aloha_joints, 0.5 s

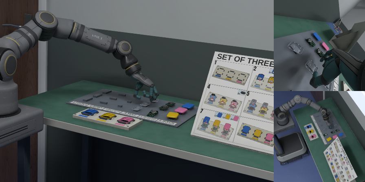R joints -9 63 -56 73 20 45 56, 539 -297 24, -1 1 -100, 6 -100 -1, 23, tips 14 15 91, 14 64 91, 5 37 62. Torso joints 485. Base. Camera -993 -1041 503, 86 44 -25, 47 -88 6
[-0.165, 1.107, -0.983, 1.272, 0.353, 0.782, 0.982, 0.29, 0.014, 0.015, 0.091, 0.014, 0.064, 0.091, 0.005, 0.037, 0.062, 0.485, 0.000, 0.000, 0.000]

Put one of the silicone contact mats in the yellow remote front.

[-0.155, 1.154, -0.990, 1.210, 0.358, 0.830, 1.044, 0.29, 0.014, 0.015, 0.091, 0.014, 0.064, 0.092, 0.005, 0.037, 0.062, 0.485, 0.000, 0.000, 0.000]
